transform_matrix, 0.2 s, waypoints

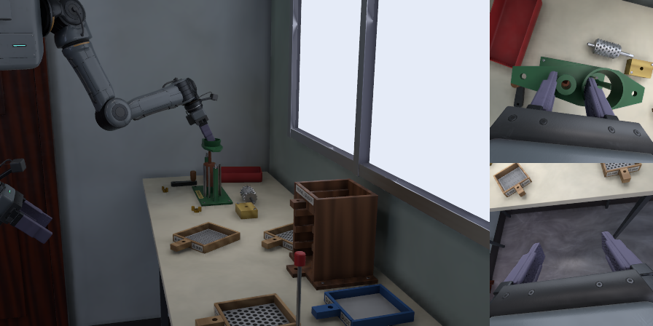R 503 -148 990, 39 63 -67, 85 -52 0, 94. L 192 743 1030, 26 33 -91, 79 -61 0, 46. Base. Camera 1559 -746 1408, -61 76 -23, 78 62 0
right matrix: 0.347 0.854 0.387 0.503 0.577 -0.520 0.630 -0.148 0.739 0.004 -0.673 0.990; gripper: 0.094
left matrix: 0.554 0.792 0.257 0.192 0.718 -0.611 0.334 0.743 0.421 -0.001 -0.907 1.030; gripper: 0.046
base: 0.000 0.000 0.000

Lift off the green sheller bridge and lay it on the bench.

left matrix: 0.557 0.791 0.253 0.192 0.719 -0.611 0.330 0.745 0.416 -0.002 -0.909 1.031; gripper: 0.037
